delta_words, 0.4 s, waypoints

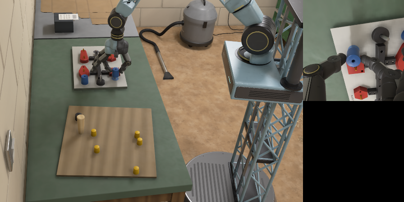R -85 1098 1672, -1 100 1, -100 -1 1, 30, tips 0 -28 176, 30 110 167, 0 25 178, -30 111 167. Base. Camera 2031, 5 61 79, 100 -9 0

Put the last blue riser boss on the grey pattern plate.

R down 10 close 14t500503499i500500500m500495499r500500500 B500500500
